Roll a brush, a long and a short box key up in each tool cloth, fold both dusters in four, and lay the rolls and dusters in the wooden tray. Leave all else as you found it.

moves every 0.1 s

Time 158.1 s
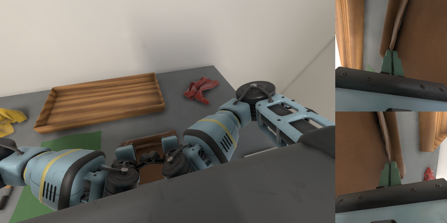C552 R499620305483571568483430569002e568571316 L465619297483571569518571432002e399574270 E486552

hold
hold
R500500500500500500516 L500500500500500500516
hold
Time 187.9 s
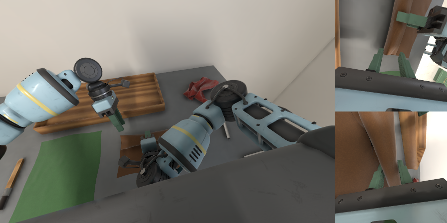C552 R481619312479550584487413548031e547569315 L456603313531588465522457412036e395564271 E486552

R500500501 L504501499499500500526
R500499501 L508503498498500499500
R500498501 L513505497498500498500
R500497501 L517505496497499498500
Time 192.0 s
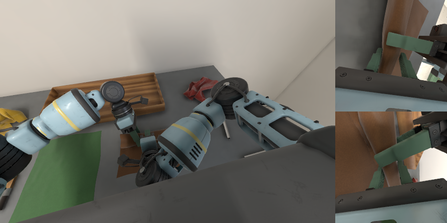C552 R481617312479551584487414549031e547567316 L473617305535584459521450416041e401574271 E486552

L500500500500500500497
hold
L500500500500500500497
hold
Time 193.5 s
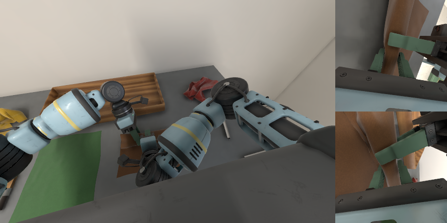C552 R481617312479551584487414549030e547567316 L473617305535584459521450416031e402574271 E486552

hold
R499500500500500501512
hold
L500500500500500500497
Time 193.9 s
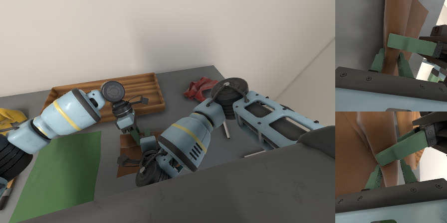C552 R481617312479551584488414549043e547567316 L473617305535584459521450416030e402574271 E486552

hold
hold
L500500500500500500497
hold
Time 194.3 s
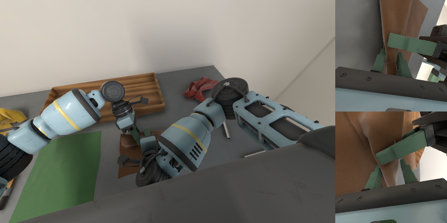C552 R481617312479551584488414549043e547567316 L473617306535584459521450416026e402574271 E486552

L500500499500500500497
hold
L500500500500500500497
L500500500
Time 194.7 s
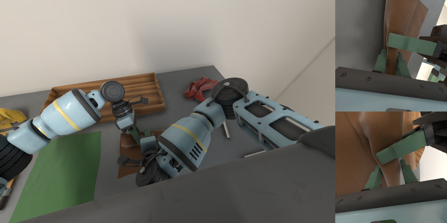C552 R481617312479551584488414549043e547567316 L473617306535584459521450416021e402574271 E486552

L500500500500500500497
hold
L500500500500500500497
hold
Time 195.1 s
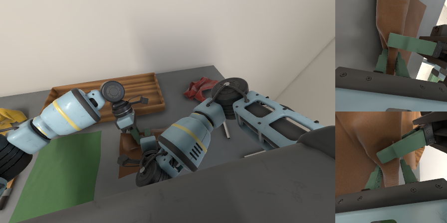C552 R481617312479551584488414549043e547567316 L473617306535584459521450416018e402574271 E486552

hold
hold
hold
hold
R501499498
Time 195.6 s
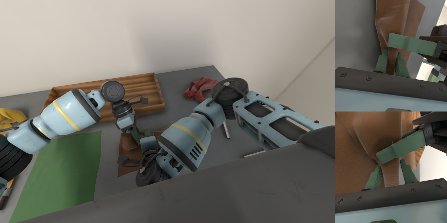C552 R481617312479550584488414549043e547567316 L473617306535584459521450416018e402574271 E486552

R502497495
R502495492
R502494490
R503493489e493498499
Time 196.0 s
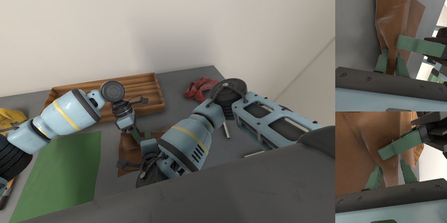C552 R482615308478551584488414549043e546568315 L473617305535584459521450416018e402574271 E486552

R503493489e490492500
R501494489e481477501
R502494490e474465501
R503495492500500499500e480472500
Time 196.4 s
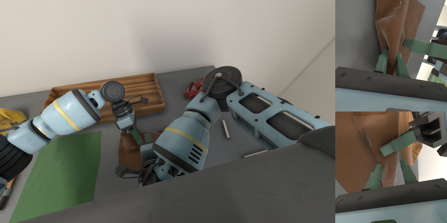C552 R483612303478550584488413549042e539558316 L473617305535584459521450416018e402573271 E486552

R503497494e490488499
Re496496499
hold
hold
hold
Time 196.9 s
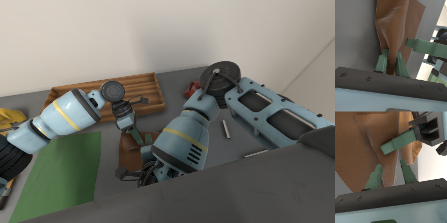C552 R483611302479550584488414549042e536555315 L473617305535584459521450416018e402574271 E486552

R502498501497499500527
R506496501493498500500
R509493502489498500500
R511492502486497499500
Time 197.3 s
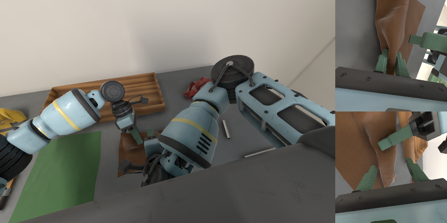C552 R486609303477561576486421559069e543552318 L473617305535584459521450416018e402574271 E486552

R512492502485496499500
R512492503485496500500
R511492504485497500500
R511493505485497500500e540485502
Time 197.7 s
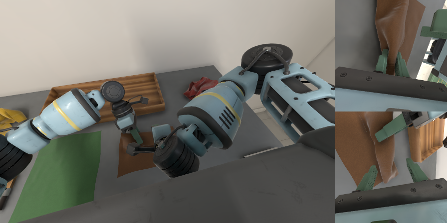C552 R491605305474577559482436575069e561546321 L473617305535584459521450416018e402574271 E486552

R509495505484497499500
R508496505484498499500
R507497505485499498500
R506498506485500498500
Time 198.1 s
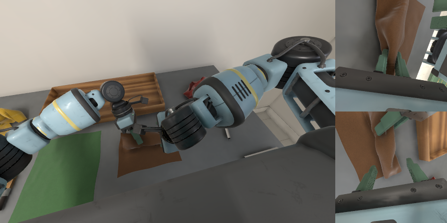C552 R495604307474589538478456587069e575542320 L473617305535584459521450416018e402574271 E486552

R505498507484500498500
R506498507484500498500
R506498507484500498500
R505499508485499498500
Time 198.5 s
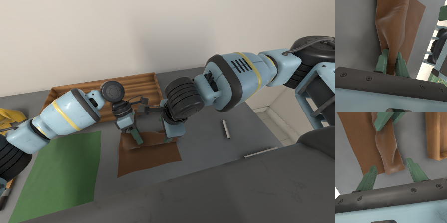C552 R497603310477596515477479595069e584541319 L473617305535584459521450416018e402573271 E486552

R505499508485499499500e511499497
R505499507484500499500
R505498508484500498500
R506498508485500498500
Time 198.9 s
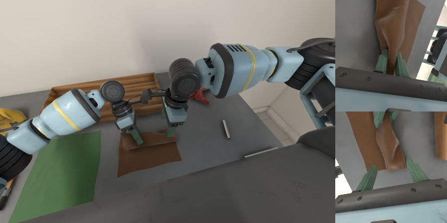C552 R499602313480598492477503597069e587541318 L473617305535584459521450416018e402573271 E486552

R505497508485500498500
R505497507485499498500
R504498505488499498500
R503499504491500499500
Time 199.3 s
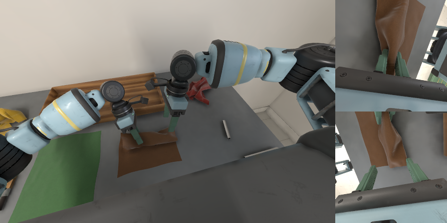C552 R501601316483594472476523594069e587544318 L473617305535584459521450416018e402573271 E486552

hold
R500500501499500500500
R500500500
hold
hold
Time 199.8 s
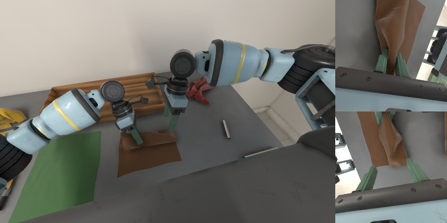C552 R502601316482594470476526594069e587545318 L473617305535584459521450416018e402573271 E486552

L500500499502500500500
L500500499505500501500
L500500499509500502500
L501499499511500502500
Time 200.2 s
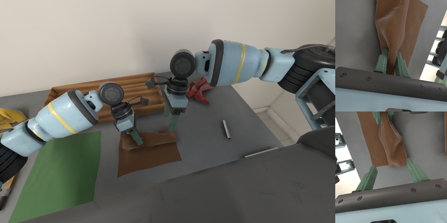C552 R502601316482594470476526594069e587545318 L473617305533589468522459411018e400573270 E486552

L501499499512500502500e491494496
L500500499512500503500
L500500500512500503500
L500500499511500503500
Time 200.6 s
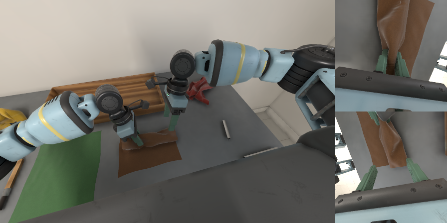C552 R502601317482594470476526594069e587545318 L473617305529594484523477406018e396571268 E486552

L500499500511500503500
L500499500512500503500
L500500499512500502500
L501500498512500502500
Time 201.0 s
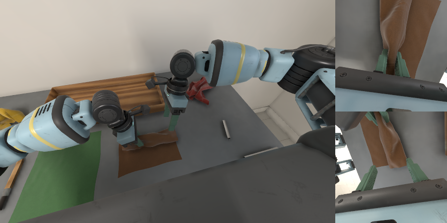C552 R501601317482594470476526594069e587545318 L473617304525597501524495403018e393571267 E486552

L501501498512500503500
L500501498511500503500
L500501498511499503500
L500501498512499503500
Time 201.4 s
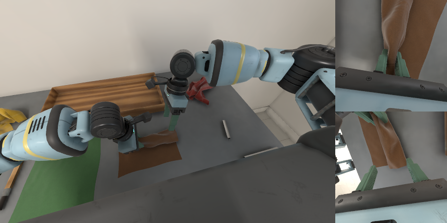C552 R501601317482594470476526594069e587545318 L473618303520596519524514404018e391571265 E486552

L501500498512500503500
L501500498512500503500
L500500498512500503500
L500501498511500503500
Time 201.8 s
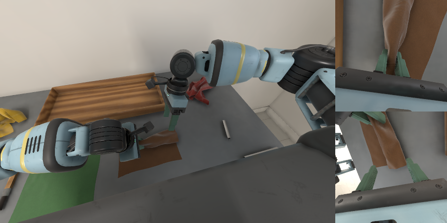C552 R501601317482594470476525594069e587545318 L473618303516592536523532408018e391573264 E486552

L500501499511500503500
L501501498512500502500
L501501498512500502500e501504498
L500502498512500503500
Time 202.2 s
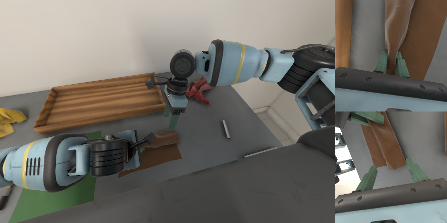C552 R501601317482594470476525594069e587545318 L474618302512585552521549415018e391575263 E486552

L500501499512500503500
L501501498511500503500
L501500498512500503500
L501500498512500503500
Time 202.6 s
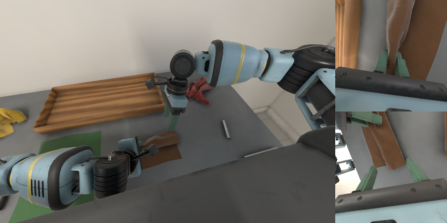C552 R501601317482594470476526594069e587545318 L474619301508574566518564426018e393578262 E486552

L501500498509500502500
L500500498506500501500
L500500499
L500500500501500500500
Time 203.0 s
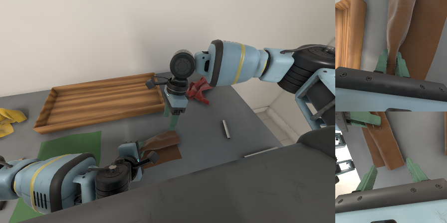C552 R501601317482594470476525594069e587545318 L474619301507569572517570431018e393581261 E486552

hold
hold
hold
R498502498501500500514
R495505495503500500500
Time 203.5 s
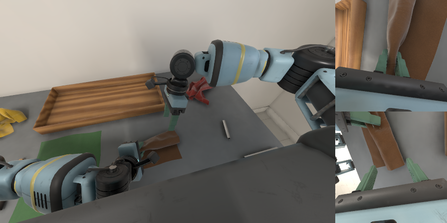C552 R501602316482594471476525594069e587545318 L474619301507569572517570431018e393581261 E486552

R492508492505500499500
R490510490507500499500
R489510489508499499500
R489510489507499499500
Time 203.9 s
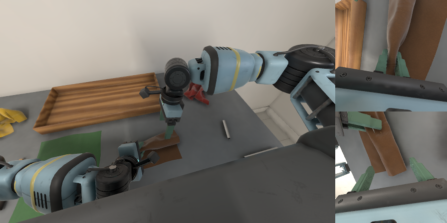C552 R497606312484597480476516596083e583545319 L474619301507569572517570431018e394581261 E486552

R489510490507500500500e487497503
R489511490507500500500
R489511489507499499500
R490511490507500499500
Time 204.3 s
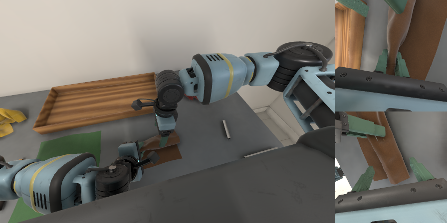C552 R492610308485598490475506597083e577544320 L474619301507569572517570431018e394581261 E486552

R491513492506500499500
R493516493
R495518495
R496518496500500499500
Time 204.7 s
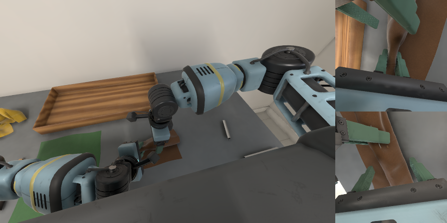C552 R489617305486599496475501597083e571547321 L474619301507569572517570431018e394581261 E486552

R497515497
R497510498
R499505499
hold
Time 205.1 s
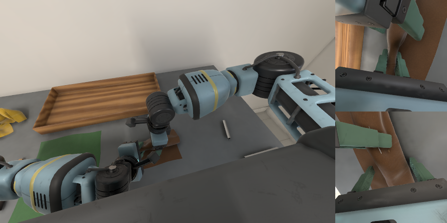C552 R488622304487599496475501597083e569550321 L474619301507569572517570431018e394581261 E486552

hold
R500500500
hold
R500502500501500500500
R500503500
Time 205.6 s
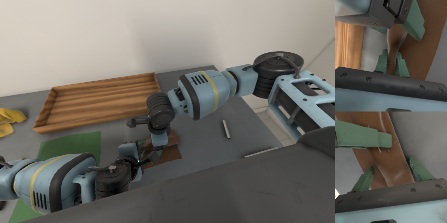C552 R488622304487599497475500597083e569550321 L474619301507569572517570431018e394581261 E486552

R499503500
R499503500
R500504500
R500504500
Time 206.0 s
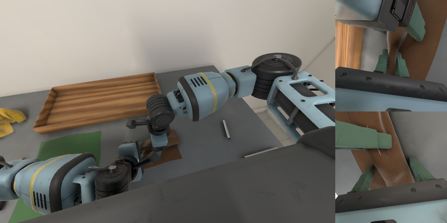C552 R488624304487599497475500597083e569551321 L474619301507569572517570431018e394581261 E486552

hold
hold
hold
R500500500501500500497
hold
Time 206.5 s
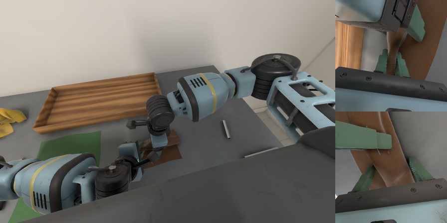C552 R488624304487599497475499597080e569552321 L474619301507569572517570431018e394581261 E486552

R500500500500500500497
hold
R500500500500500500497
hold
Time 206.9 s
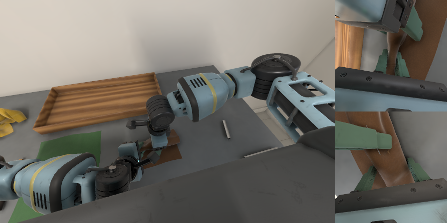C552 R488624304487599497475499597074e569552321 L474619301507569572517570431018e394581261 E486552

R500500500500500500497
hold
R500500500500500500497
hold
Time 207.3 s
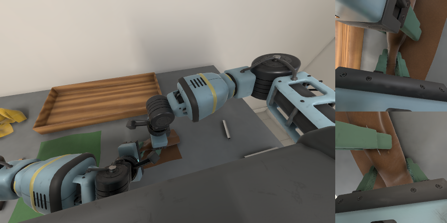C552 R488624304487599497475499597068e569552321 L474619301507569572517570431018e394581261 E486552

R500500500500500500497
hold
R500500500500500500497
hold
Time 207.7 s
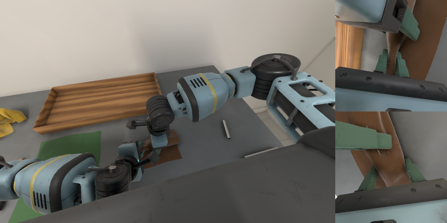C552 R488624304487599497475499597063e569552321 L474619301507569572517570431018e394581261 E486552

R500500500500500500497
hold
R500500500500500500497
hold
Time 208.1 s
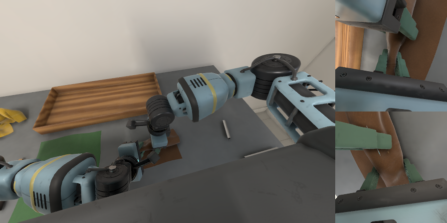C552 R488624304487599497475499597057e569552321 L474619301507569572517570431018e394581261 E486552

R500500499500500500497
hold
R501500500500500500497
hold
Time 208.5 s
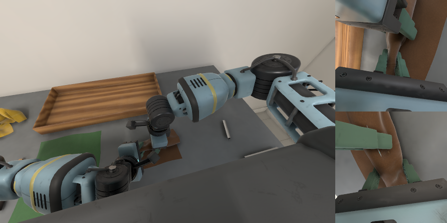C552 R488624304487599497475499597051e569552321 L474619301507569572517570431018e394581261 E486552

R500500500500500500497
hold
R500500500500500500497
hold
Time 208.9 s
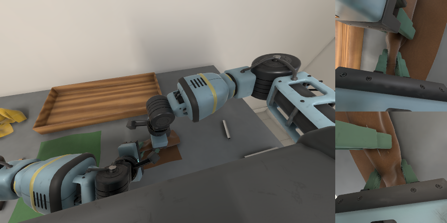C552 R488624304487599497475499597045e569552321 L474619300507569572517570431018e394581261 E486552

R500500500500500500497
hold
R500500500500500500497
hold
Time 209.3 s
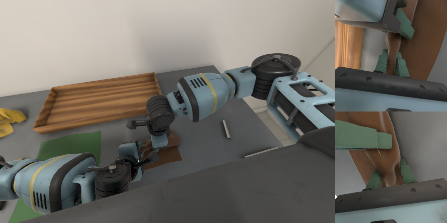C552 R488624304487599497475499597039e569552321 L474619301507569572517570431018e394581261 E486552

R500500500500500500497
hold
R500500500500500500497
hold
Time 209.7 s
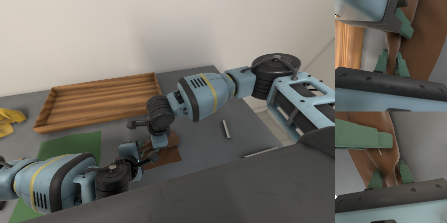C552 R488624304487599497475499597034e569552321 L474619301507569572517570431019e394581261 E486552

R500500500500501500497
hold
R500500500499500500497
hold
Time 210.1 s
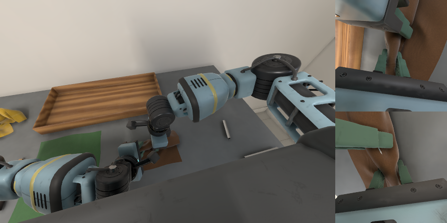C552 R488624303486599497476499597030e569552321 L474619301507569572517570431019e394581261 E486552

R500500500500500500497 L500500499501500500508
hold
R500500500500500500497
hold
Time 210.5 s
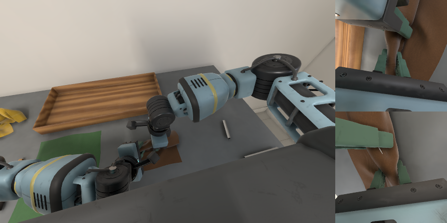C552 R488624303486599497475499597027e569552321 L474619301507568573518571432020e394581261 E486552

hold
hold
hold
L500500500499500501516
L500499501
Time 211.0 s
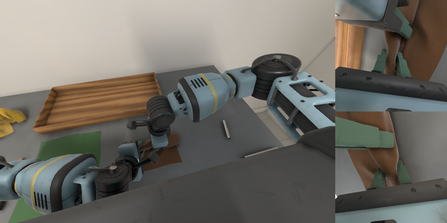C552 R488624303486599497475499597025e569552321 L474619301506569572517570431030e394581261 E486552

L500498502500501500500
R500500500500500500497 L499498502
R499500500500500500496 L499498502
L499498502
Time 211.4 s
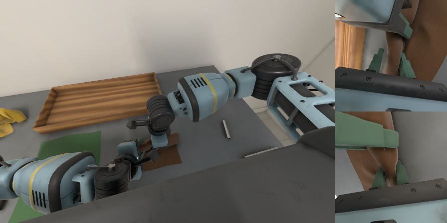C552 R488624304486599497475499597022e569552321 L474618302507569572517570431036e393580261 E486552

R500500499500500500497
hold
R500500500500500499497
hold
